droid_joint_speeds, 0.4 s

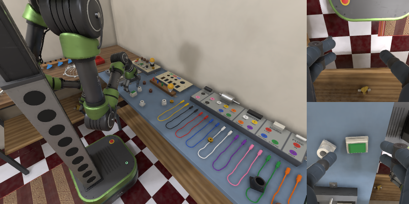R joints -43 -12 130 -21 -83 -151, 360 -20 868, -2 0 -100, -99 -17 1, 68, tips 0 -43 145, 12 42 147, -12 43 147. L joints 0 -41 104 -5 -103 -6, 93 230 625, 0 0 -100, -99 12 0, 69, tips 0 44 145, 12 -42 147, -12 -42 147. Torso joints 600. Base. Camera -30 -709 1413, 48 58 -65, 77 -64 0

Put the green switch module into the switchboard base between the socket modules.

[-0.02, -0.05, -0.19, -0.09, 0.18, 0.21, 0.56, 0.000, 0.017, 0.000, 0.000, -0.016, 0.000, 0.000, -0.018, 0.000, 0.00, 0.00, 0.00, 0.00, 0.00, 0.00, 0.44, 0.000, 0.000, 0.000, 0.000, 0.000, 0.000, 0.000, 0.000, 0.000, 0.000, 0.000, 0.000, 0.000]
